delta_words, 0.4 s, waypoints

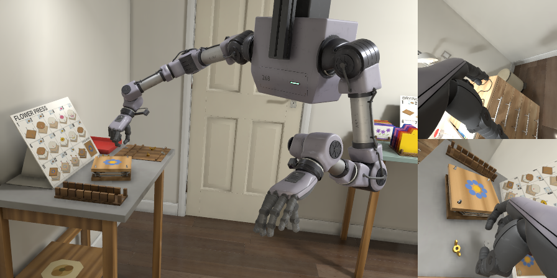R -359 529 1649, 0 100 0, -47 0 -89, 19, tips 16 23 109, 23 70 110, 5 43 74, -11 40 66, -27 38 60. L 187 426 788, -7 96 -28, 81 22 54, 96, tips 15 12 123, 26 -105 124, 5 -106 125, -16 -106 122, -40 -102 103. Base. Camera 606, 2 28 96, 100 -6 0

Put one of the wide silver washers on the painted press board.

R right 1 tipaway 0t500500500i500501500m500500501r500500499l500500499 L right 0 tipaway 0 B506440549
